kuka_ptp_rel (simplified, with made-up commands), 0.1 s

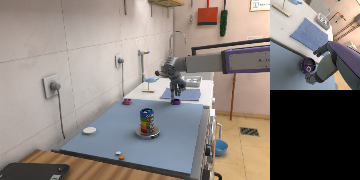R joints 5 82 151 -37 -76 86, 702 -159 906, 0 0 -100, 12 -99 0, 66, tips 15 8 122, 23 88 123, 6 88 123, -8 31 78, -18 32 70. Torso joints 699. Base. Camera 162 930 1307, 58 -76 -28, -80 -60 -4

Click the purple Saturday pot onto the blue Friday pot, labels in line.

PTP_REL {A1 0.01, A2 -0.56, A3 1.2, A4 -0.09, A5 0.46, A6 0.34}
GRIP(65.2)
